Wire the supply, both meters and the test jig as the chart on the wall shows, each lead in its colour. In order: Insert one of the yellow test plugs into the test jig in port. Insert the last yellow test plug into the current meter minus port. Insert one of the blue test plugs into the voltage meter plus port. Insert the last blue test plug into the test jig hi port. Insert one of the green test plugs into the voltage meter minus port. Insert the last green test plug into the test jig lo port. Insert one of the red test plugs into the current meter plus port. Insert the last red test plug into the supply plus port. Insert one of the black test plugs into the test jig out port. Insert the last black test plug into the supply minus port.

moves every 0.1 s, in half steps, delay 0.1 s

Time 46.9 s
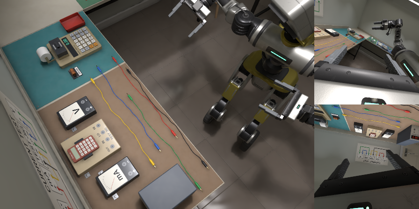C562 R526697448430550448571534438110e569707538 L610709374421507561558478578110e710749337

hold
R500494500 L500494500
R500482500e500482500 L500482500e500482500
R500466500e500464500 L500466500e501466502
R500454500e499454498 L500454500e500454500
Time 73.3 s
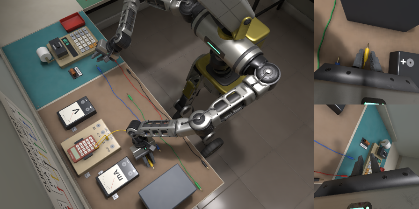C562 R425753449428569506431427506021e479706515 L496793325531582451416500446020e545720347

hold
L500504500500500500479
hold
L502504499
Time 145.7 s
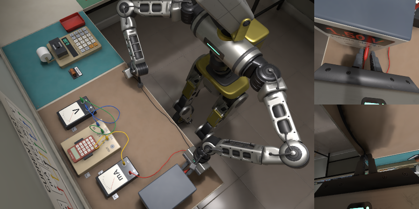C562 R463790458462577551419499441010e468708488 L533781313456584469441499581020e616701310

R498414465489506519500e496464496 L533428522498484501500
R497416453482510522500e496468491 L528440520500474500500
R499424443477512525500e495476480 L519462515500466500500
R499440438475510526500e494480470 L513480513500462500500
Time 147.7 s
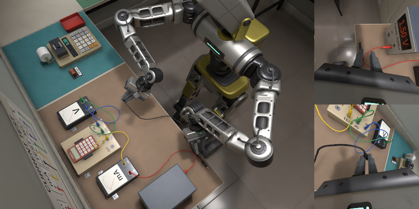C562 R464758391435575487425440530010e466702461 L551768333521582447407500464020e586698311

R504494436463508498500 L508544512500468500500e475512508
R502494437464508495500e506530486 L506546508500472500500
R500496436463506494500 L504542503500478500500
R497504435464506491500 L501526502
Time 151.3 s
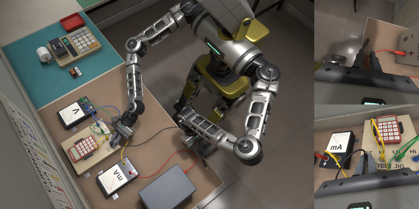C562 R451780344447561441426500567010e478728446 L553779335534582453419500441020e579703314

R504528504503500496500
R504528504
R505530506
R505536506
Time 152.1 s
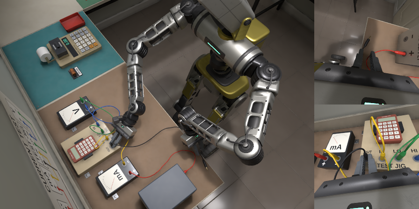C562 R451781344446558440426500567010e479730446 L553779335534582453419500441020e579704314

hold
hold
R499502498
hold
R500500500
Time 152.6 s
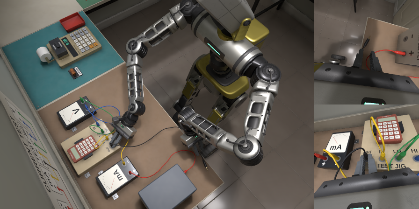C562 R450781344446559440426500567010e479730447 L552779335534582454419500441020e579704314

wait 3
R500500500500500500511 L502502499500502500500
L508510489497510499500
L514520480496518497500
L522528472494526496500
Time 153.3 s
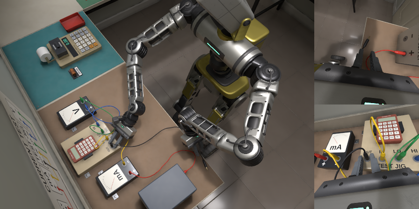C562 R450781344446559440426500567021e479730447 L553780334533581452417500444020e580704314

L524534468492532497500
L523536471494530496500
L519536475494526496500
L512534483496516497500
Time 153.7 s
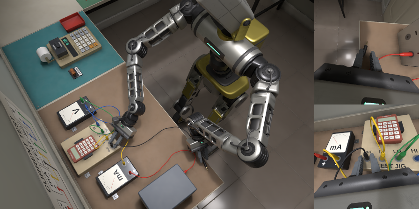C562 R451781344446559440426500567021e479730447 L558787327523578442407500462020e584706313

L507530488
L504518494
hold
hold
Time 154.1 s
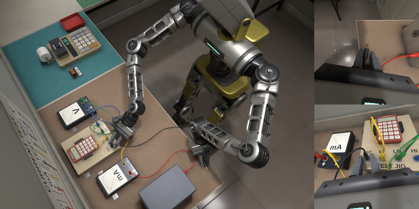C562 R450781344446559440426500567021e479730447 L560793325520577439405500469020e585708313

R499502498 L502504499500500500480
hold
hold
hold
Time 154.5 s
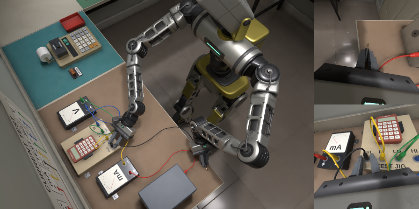C562 R450781344446559440426500567021e479730446 L560793325520576439405500470010e585708313

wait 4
R511488513 L500478500500502500500
R524472526502500499500 L499450498500506500500
R536450540 L498424496500514500500e525446488
R538436550502502499500 L497414495500524500500
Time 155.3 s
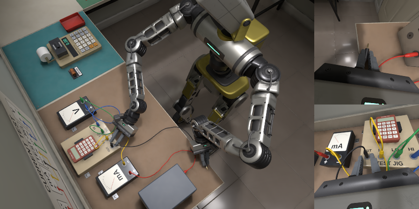C562 R453779347446559440426500567021e477730450 L560788324518576438404500472010e587705312

R524432562504504500500 L496422488500530500500
R504434572506506499500e472462552 L495438485500534500500e559464493
R480444581509508500500 L488458481500536500500e571492494
R460458591511508499500 L483476475498536501500e578512495
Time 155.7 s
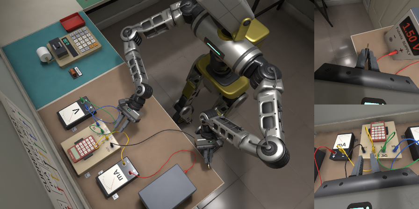C562 R458764360445561443428498569021e471723461 L559771322504577436400500493010e597694309

R451466595510510497500 L481490471498536501500e573516500
R448470597510510497500 L479498470501538502500e576518505
R447474595511508499500 L479504470501538502500e577520511
R446476594511508499500 L481508471500536500500e571520512
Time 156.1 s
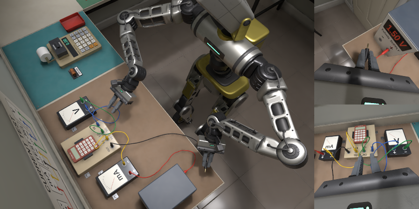C562 R448756381442566452432494573021e468715478 L555768316486577438402499521010e614696309

R447476591510508497500 L489508477500536500500
R449478587509508496500 L499508485500538500500
R459482571507508496500 L515506499500538500500
R468488553506506499500 L530506512500536500500
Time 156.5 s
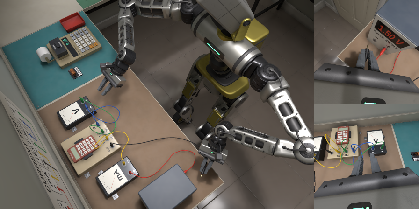C562 R436750401441570460436489576021e469709495 L553770311469577444412499548010e629699313

R483494529 L537514517498536501500
L530524516498536501500
R500500500 L495540494500532500500
L456552470500526500500
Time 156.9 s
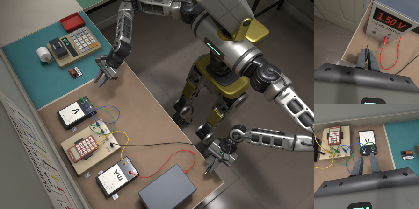C562 R432749408440571464438487578021e471707500 L559773314454576454429500570010e647700322

L441548462500520500500
L447534464500512500500e447510475
L460516473500506500500e461512484
L471506483
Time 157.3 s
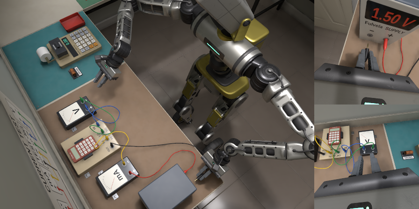C562 R432749408440571464438487578021e471707500 L549783307448576462441500580010e637701316

L484500490
hold
R500500500
hold
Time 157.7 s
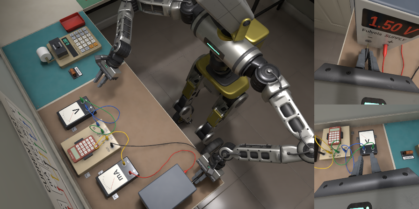C562 R432749408440571464438487578021e471707500 L545783304447576462441500581010e633702315

hold
L498500496
L496500496502502499500
L493500495
L492500493
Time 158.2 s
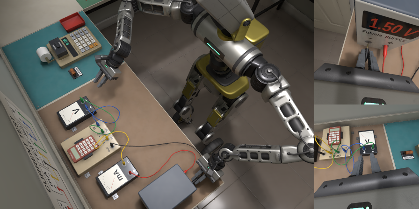C562 R432749408440571464438487578021e471707500 L544783304447577463442499581010e633702314

L490500494
L490500494
L490500494
L490500494
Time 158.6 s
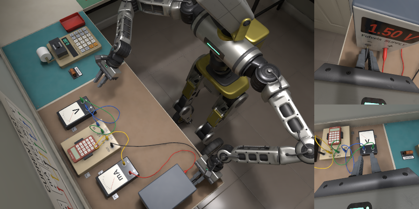C562 R432749408440571464438487578021e471707500 L542783302447577463442499581010e631702314

L488500490
L486500489
L488498490
L486498489498500501500
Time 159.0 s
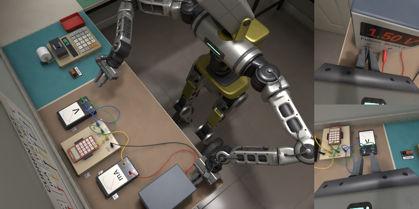C562 R432749408440571464438487578021e471707500 L541783301448577463442499581010e630702313

L482498486
L480498486
L478498482
L479496484
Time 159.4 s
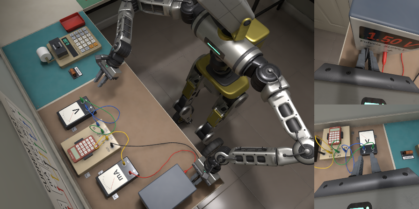C562 R433749408440571464438487578021e471707500 L540783301449578463442500581010e629702313

L475496481
L472496478
L497502499500500500500
L499502498
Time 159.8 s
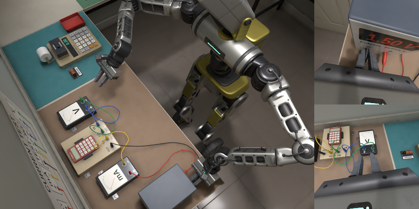C562 R433748409440571464438487578021e471707500 L540784300450579464442500581010e628702312

hold
hold
hold
hold
R499500498 L500500500500500500500
